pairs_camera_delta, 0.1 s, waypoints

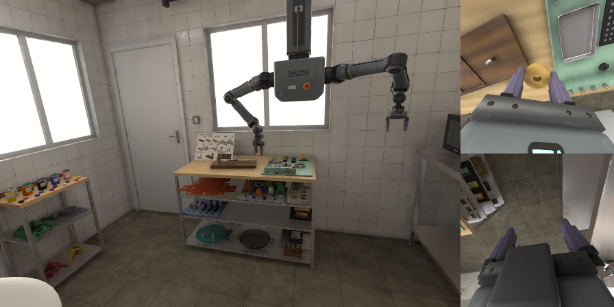R 1142 -167 1610, 7 97 25, 94 2 -33, 94. L 248 0 2027, 7 96 25, 74 12 -66, 49. Base. Camera 655, -7 -97 -25

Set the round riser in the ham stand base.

R: position x=+0 y=+0 z=+0 | L: position x=-44 y=-3 z=+30 rotation rx=-0.3 ry=+1.2 rz=+0.2 grip=-10 | base forward=+0 left=-1 turn_left=+0.0
